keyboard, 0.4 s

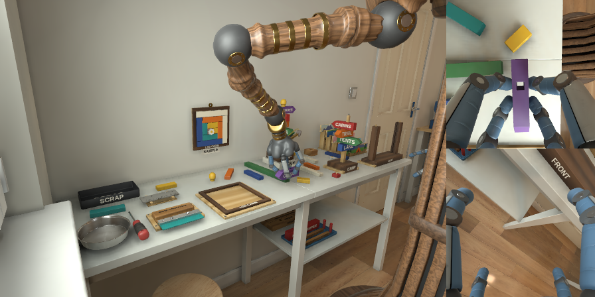R 1098 488 1340, -32 77 55, 87 1 50, 195, tips 0 -110 179, 109 0 179, 0 109 179, -109 0 179. L 293 413 1116, 30 93 19, 94 -25 -24, 35, tips 0 28 178, 27 -2 178, 2 -26 178, -27 2 178. Base. Camera 1309, 0 26 96, 100 -1 0

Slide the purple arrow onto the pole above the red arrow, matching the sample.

R> w1 L> d46 r62 w37 e23 x15 index 0 2 0 ring 0 -1 0
